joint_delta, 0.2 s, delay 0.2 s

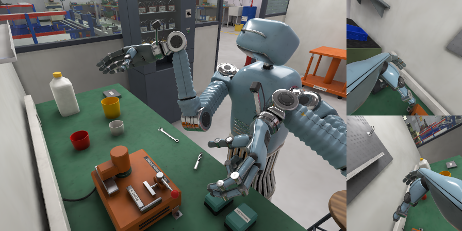R joints 83 -9 32 119 -55 -98 60, 576 -275 475, 90 27 -35, 24 -96 -12, 108, tips 16 23 126, 25 155 127, 7 155 127, -11 156 122, -28 156 103. L joints 55 72 -20 142 38 -97 143, 531 192 356, 64 -64 -43, -67 -73 9, 108, tips 16 -23 126, 26 -155 127, 7 -155 127, -10 -63 73, -21 -60 68. Torso joints 382. Camera 803 415 702, -49 -69 -53, -81 58 -2

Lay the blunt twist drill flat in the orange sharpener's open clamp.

R499580502471563469508500 L529470445494467531447481t500488500i500516500m500516500r501500499l501500495
